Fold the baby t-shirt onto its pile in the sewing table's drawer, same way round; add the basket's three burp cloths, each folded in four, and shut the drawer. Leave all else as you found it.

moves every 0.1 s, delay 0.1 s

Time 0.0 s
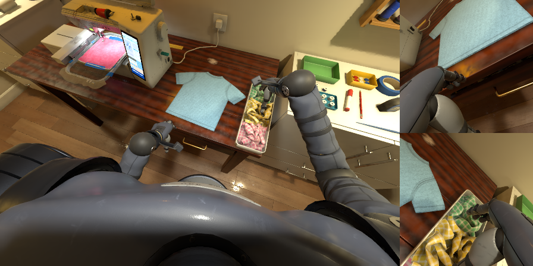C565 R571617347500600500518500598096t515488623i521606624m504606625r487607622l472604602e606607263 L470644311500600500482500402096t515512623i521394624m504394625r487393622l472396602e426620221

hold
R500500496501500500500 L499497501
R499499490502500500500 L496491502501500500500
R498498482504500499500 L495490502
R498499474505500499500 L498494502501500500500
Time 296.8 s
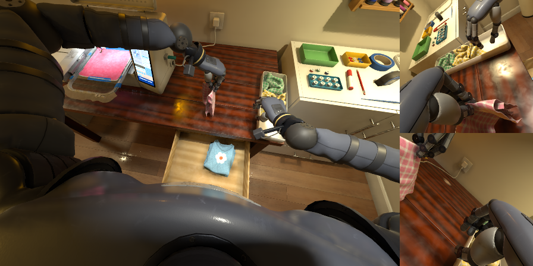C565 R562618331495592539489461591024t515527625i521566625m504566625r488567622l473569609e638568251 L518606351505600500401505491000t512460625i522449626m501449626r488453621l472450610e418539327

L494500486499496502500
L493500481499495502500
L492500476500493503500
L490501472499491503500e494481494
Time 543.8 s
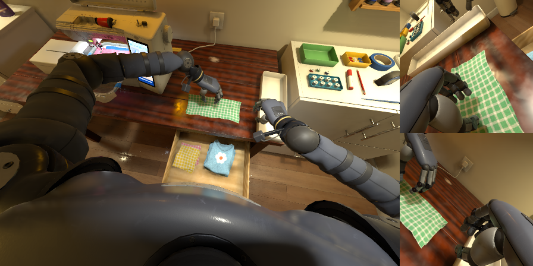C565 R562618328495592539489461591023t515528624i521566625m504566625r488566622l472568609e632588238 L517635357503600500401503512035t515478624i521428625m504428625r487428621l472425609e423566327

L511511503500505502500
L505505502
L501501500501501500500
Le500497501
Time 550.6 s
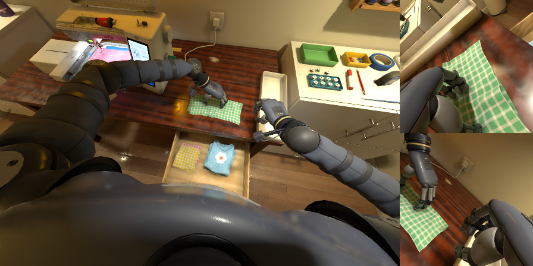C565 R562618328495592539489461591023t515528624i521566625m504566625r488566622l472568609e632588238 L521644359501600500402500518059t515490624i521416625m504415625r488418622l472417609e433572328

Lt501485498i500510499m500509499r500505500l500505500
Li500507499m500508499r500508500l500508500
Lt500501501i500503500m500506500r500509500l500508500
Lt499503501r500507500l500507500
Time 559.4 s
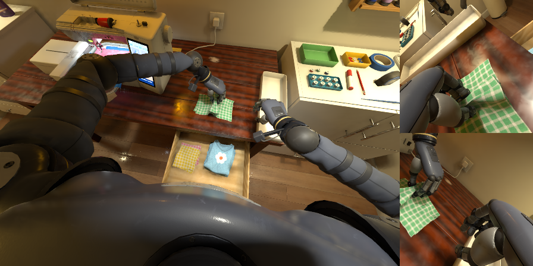C565 R562618328495592539489461591023t515528624i521566625m504566625r488566622l472568609e632588238 L522637358501600500402501519002t515462625i521445625m504446624r488445622l472442609e433568329

L500487499500498500500
L500483499500498501500
L499480499500497501500
L499479499500497500500
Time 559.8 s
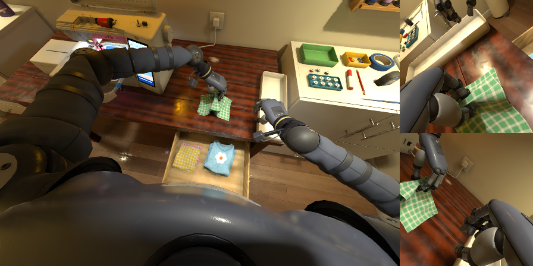C565 R562618328495592539489461591023t515528624i521566625m504566625r488566622l472568609e632588238 L523630358501600500401500517002t515462625i521445625m504446624r488445622l472442609e431565329

L499479498499497500500e495484502
L498480497499494500500
L497481496500490500500
L495482492500488500500
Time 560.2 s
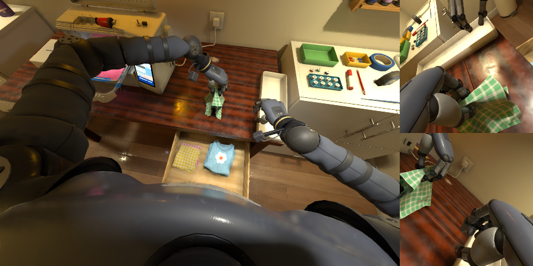C565 R562618328495592539489461591023t515528624i521566625m504566625r488566622l472568609e632588238 L522621357500600500400500508002t515462625i521445625m504446624r488445622l472442609e428558330

L493483490500488500500
L493487490500490500500
L494490491500492500500
L495493493500494501500
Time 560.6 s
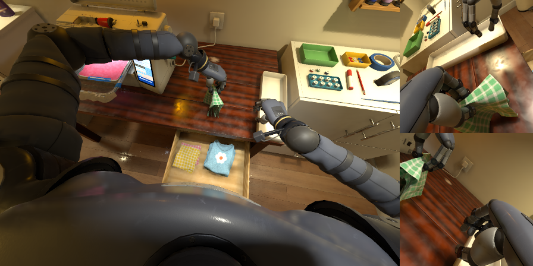C565 R562618328495592539489461591023t515528624i521566625m504566625r488566622l472568609e632588238 L519614353501600500400501492002t515462625i521445625m504446624r488445622l472442609e422551329

L497495495500496501500
L498497498499498500500
hold
L500500500500500500500
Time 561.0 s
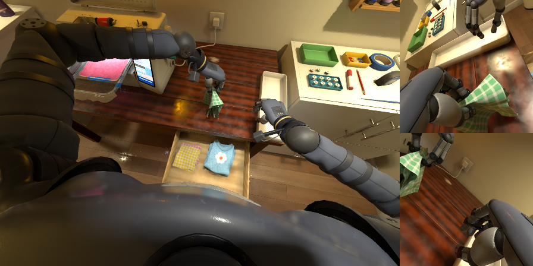C565 R562618328495592539489461591023t515528624i521566625m504566625r488566622l472568609e632588238 L518612351500600500401500486002t515462625i521445625m504446624r488445622l472442609e419548328

hold
hold
L500500500
hold
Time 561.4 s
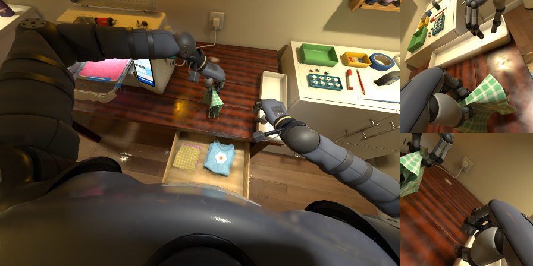C565 R562618328495592539489461591023t515528624i521566625m504566625r488566622l472568609e632588238 L518612351500600500401500486002t515462625i521445625m504446624r488445622l472442609e419548328

hold
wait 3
L500500499500499500500
L499499496500498500500
L497498491500496501500
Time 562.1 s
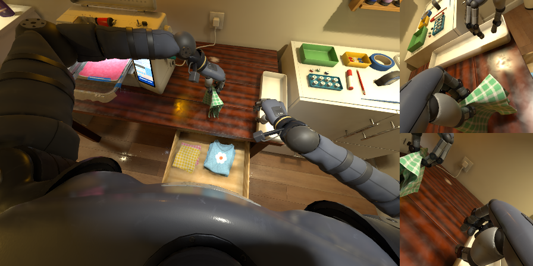C565 R562618328495592539489461591023t515528624i521566625m504566625r488566622l472568609e632588238 L518612351500600500401500486002t515462625i521445625m504446624r488445622l472442609e419548328

L496497486500494501500
L495497482500492501500e493489497
L493497477499490502500
L492496474499489502500
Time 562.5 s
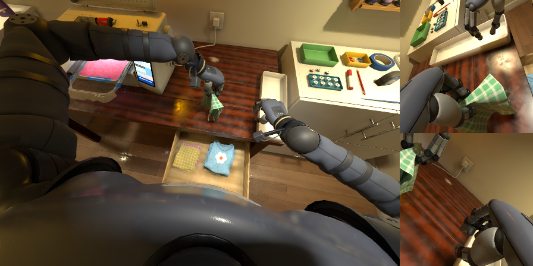C565 R562618328495592539489461591023t515528624i521566625m504566625r488566622l472568609e632588238 L516611345499600500403499477002t515462625i521445625m504446624r488445622l472442609e417545327

L491497474499488502500
L490498474498488502500
L491498475498488502500
L491499476499487503500
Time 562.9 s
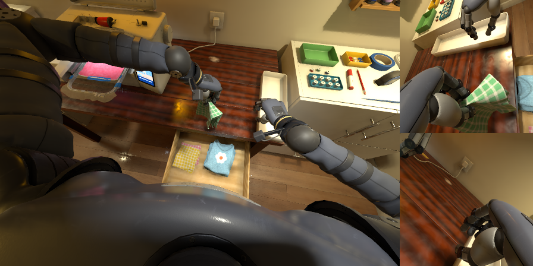C565 R562617328495592539489461591023t515528624i521566625m504566625r488566622l472568609e632588238 L512610334496600497408495460002t515462625i521445625m504446624r488445622l472442609e413543325

L490500477499487503500
L490500478499488502500
L489500478499489502500e501500500
L488503478499490502500e500502500
